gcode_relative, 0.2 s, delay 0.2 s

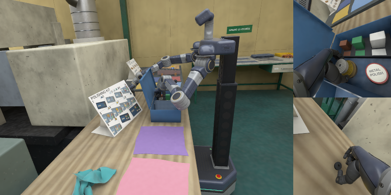R 724 -147 31, 1 0 -100, 97 25 1, 27, tips 16 18 106, 16 76 108, 6 44 74, -10 40 66, -21 39 60. L 394 14 68, 0 0 -100, -58 82 0, 55, tips 15 -12 124, 24 -82 125, 6 -82 125, -10 -40 66, -21 -40 60. Base. Camera 256 1344 603, 18 -92 -35, -98 -17 -8

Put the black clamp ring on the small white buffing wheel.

T2 G91 G1 X0.2 Y-0.6 Z6.9 A0.0 B0.0 C0.0 S54.9
